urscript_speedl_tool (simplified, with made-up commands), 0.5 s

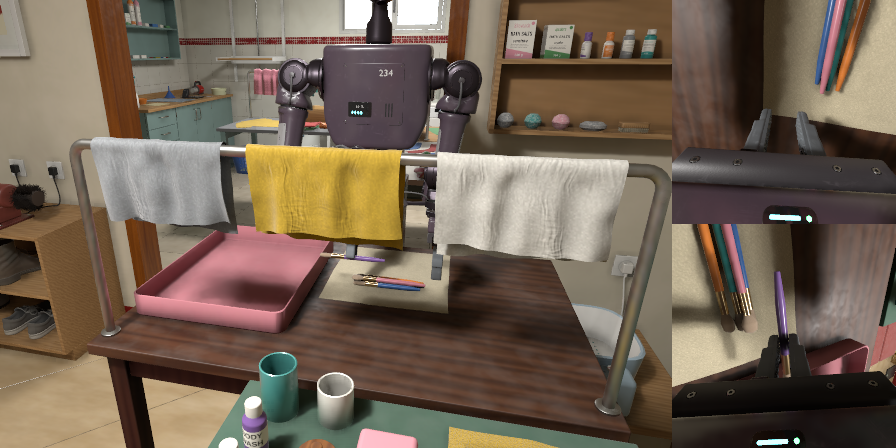R 34 423 944, -10 90 -43, -23 -44 -87, 11. L 213 438 880, -4 99 -17, 23 17 96, 29. Base. Camera 510, 0 35 94, 100 0 0

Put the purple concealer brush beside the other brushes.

right: speedl(in_tool([0.056, -0.040, -0.001, 0.03, 0.00, 0.00]), a=5)
right: rq_move(235)
left: speedl(in_tool([-0.021, -0.009, 0.001, 0.00, 0.00, 0.00]), a=5)
left: rq_move(180)
set_base([0.000, 0.000, 0.000])
